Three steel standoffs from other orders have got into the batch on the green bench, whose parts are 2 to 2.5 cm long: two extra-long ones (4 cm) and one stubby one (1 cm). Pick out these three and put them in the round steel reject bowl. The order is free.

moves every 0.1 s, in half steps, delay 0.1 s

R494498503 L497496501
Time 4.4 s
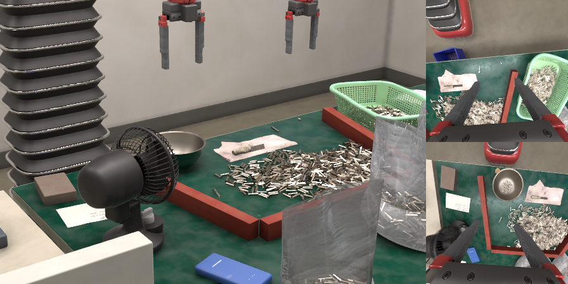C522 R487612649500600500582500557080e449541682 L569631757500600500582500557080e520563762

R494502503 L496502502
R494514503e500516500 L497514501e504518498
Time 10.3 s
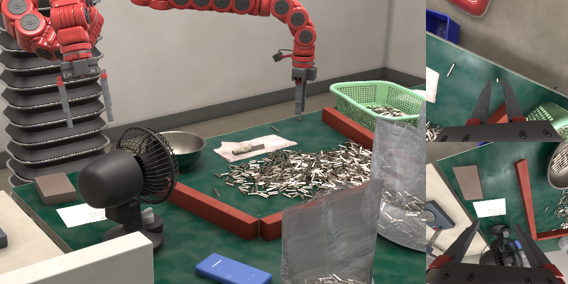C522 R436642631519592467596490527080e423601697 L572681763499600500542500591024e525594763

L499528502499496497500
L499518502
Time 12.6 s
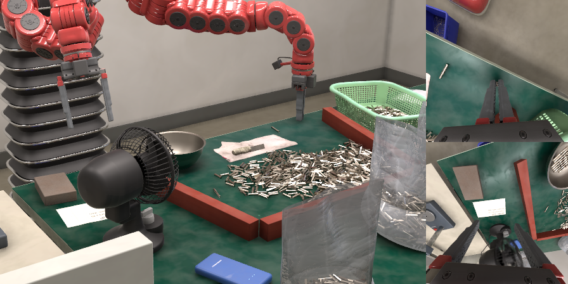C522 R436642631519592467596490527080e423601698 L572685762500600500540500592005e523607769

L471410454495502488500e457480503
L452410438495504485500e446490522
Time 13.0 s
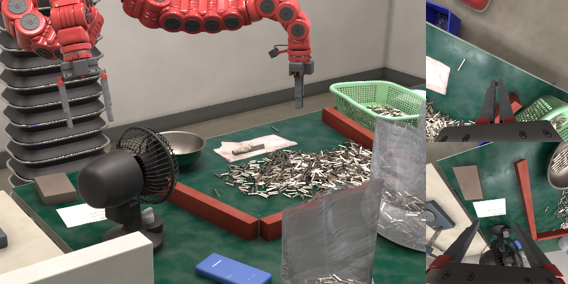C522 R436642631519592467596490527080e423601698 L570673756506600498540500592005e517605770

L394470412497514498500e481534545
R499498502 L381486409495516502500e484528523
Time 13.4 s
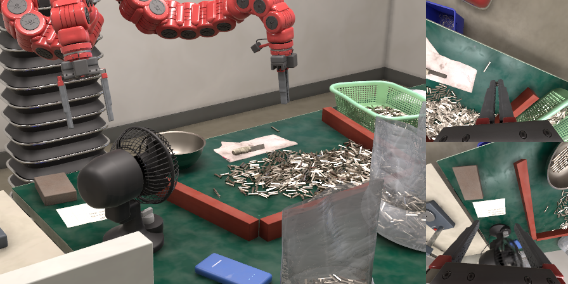C522 R436642631519592467596490527080e423601698 L556667743511599496546499589005e513608778

R497498501e499496502 L377492405495514504500e471502470
Re501502498 L378488403496514502500e471496458
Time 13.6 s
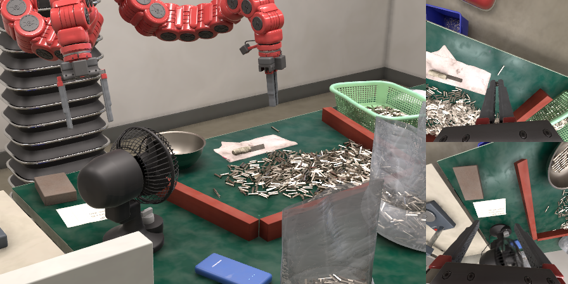C522 R435642631519592467596490527080e423600698 L547667736510599494549500587005e510610778

L379490401495514502500e468496452
L378492403495512502500e464498443
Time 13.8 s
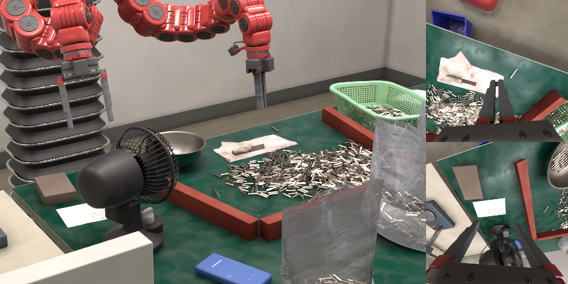C522 R436642631519592467596490527080e423600698 L538666729510599493553501585005e508609775

Re500506496 L379492401495512502500e464496438
L380492404496512502500e464496429
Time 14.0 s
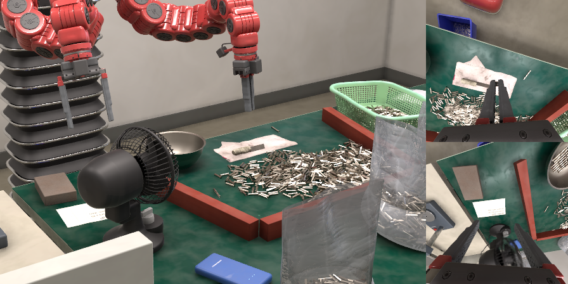C522 R436642631519592467596490527080e423600698 L529665721510599491556502583005e505609772

Re501502494 L380490404496514502500e458496423
L381488405496514502500
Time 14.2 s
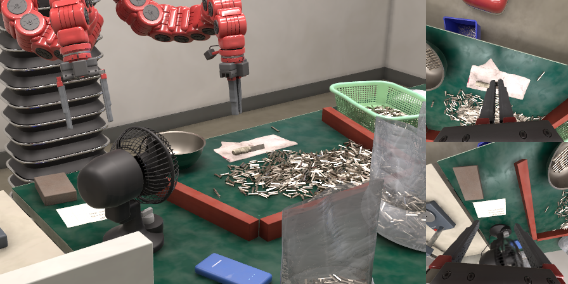C522 R435642631519592467596490527080e423601697 L520665714509599490558503581005e503609767

L380492404496514502500
L380496404497514501500
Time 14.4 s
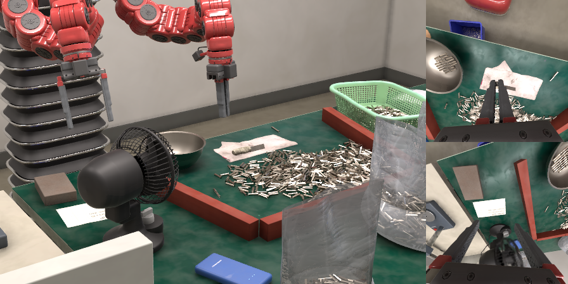C522 R436642631519592467596490527080e423601697 L511664706508599489561504579005e499608761

L383506406499514502500
L388524409504514505500
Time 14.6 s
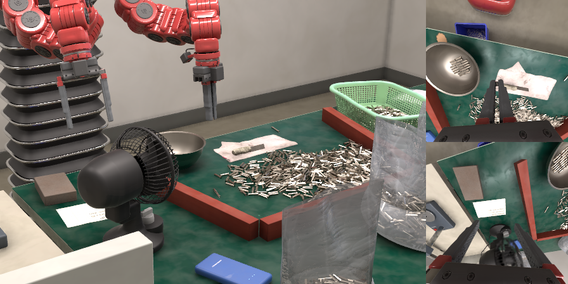C522 R435642631519592467596490527080e423601697 L502664699507599488564505577005e495609754

L402548421509512505500
L423574440509510505500
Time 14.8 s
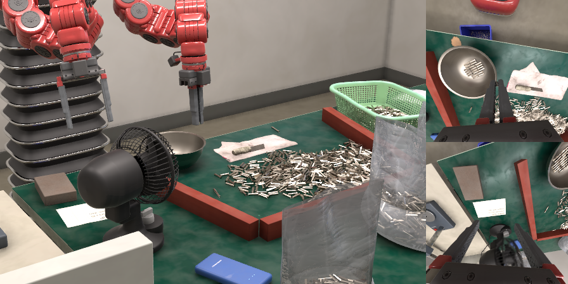C522 R435642631519592467596490527080e423601697 L493665691506599488567505574005e489609747

L447584460508508502500
L470584480
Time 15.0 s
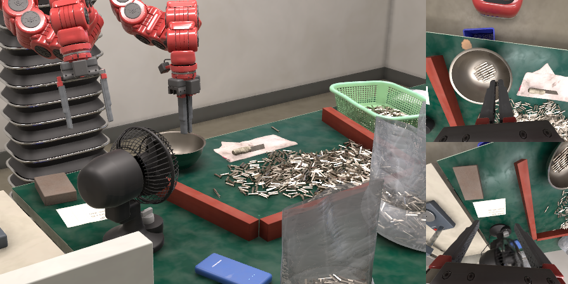C522 R435642631519592467596490527080e423601697 L486670686503600491569504573005e483612739

L487568495
L497550501
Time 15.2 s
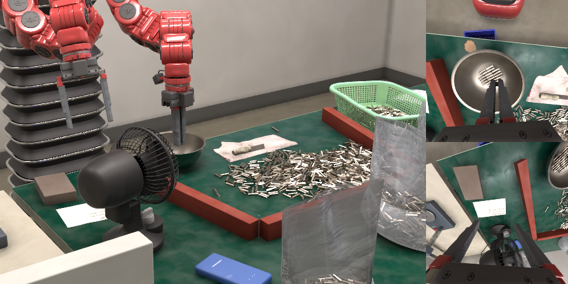C522 R435642631519592467596490527080e423601697 L483677683502600493570503571005e479616736

L501530503498500499511
hold
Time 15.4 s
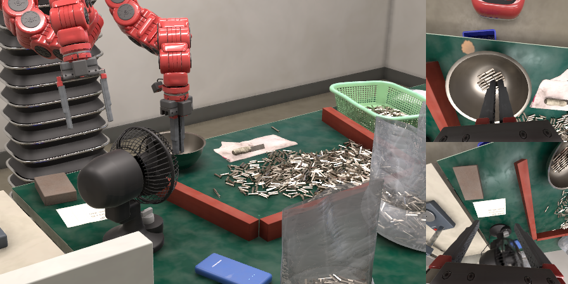C522 R435642631519592467596490527080e423601697 L483682683503600493570503571005e477619736

L501506503
hold
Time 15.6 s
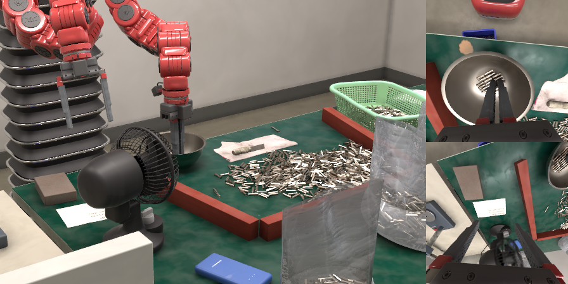C522 R435642631519592467596490527080e423601697 L483683683503600493570503571011e477619737

hold
hold
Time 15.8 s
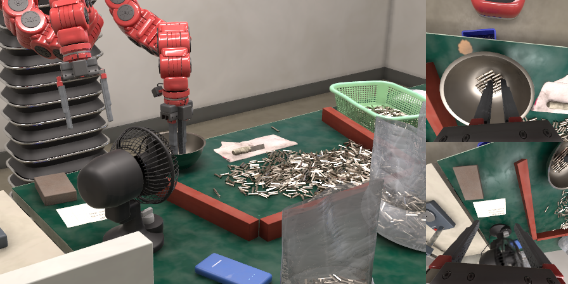C522 R435642631519592467596490527080e423601697 L483684683503600493570503571016e477620737

hold
hold
L501496503
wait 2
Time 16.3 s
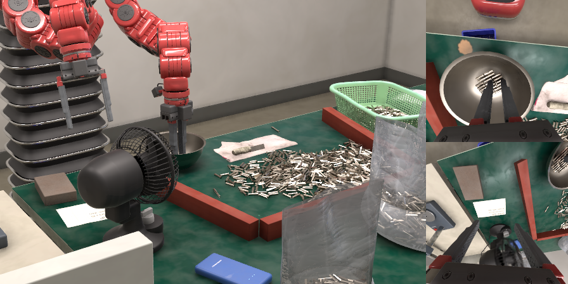C522 R435642631519592467596490527080e423601697 L483684683503600493570503571016e477620737

hold
hold
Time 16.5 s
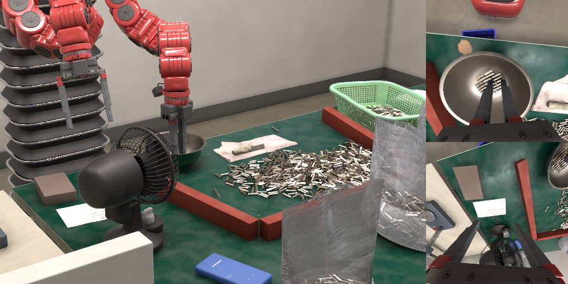C522 R435642631519592467596490527080e423601697 L483684683503600493570503571016e477620737

L501482503
L501464503
L507434508498500499500
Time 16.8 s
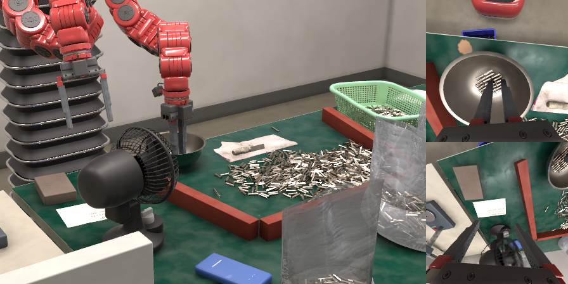C522 R435642631519592467596490527080e423601697 L483683683503600493570503571016e477620737

L516410516497502498500
L542400535493508496500
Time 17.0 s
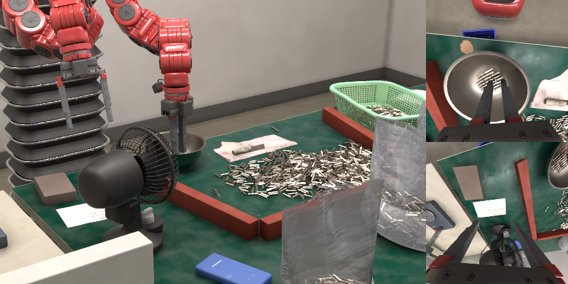C522 R435642631519592467596490527080e423601697 L483680683503600493570503571016e478618737

L567408556490512494500
L591434579492516493500
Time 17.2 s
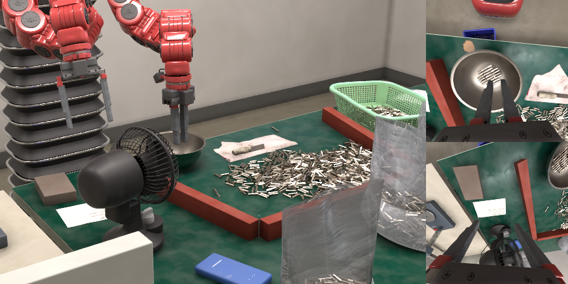C522 R435642631519592467596490527080e423601697 L485672685504600491571504571016e482614739

L608462594497516494503
L614486599503518495500
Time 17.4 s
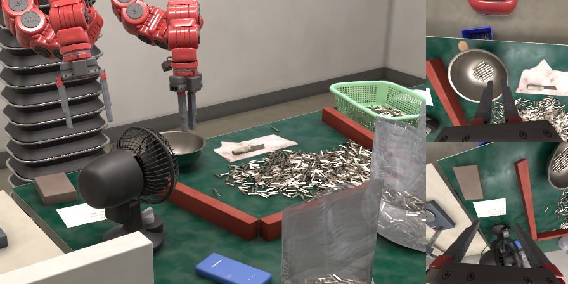C522 R435642631519592467596490527080e423601697 L491666689506599488573504568016e488610745

L619500602505518496504
L617506601506518497500
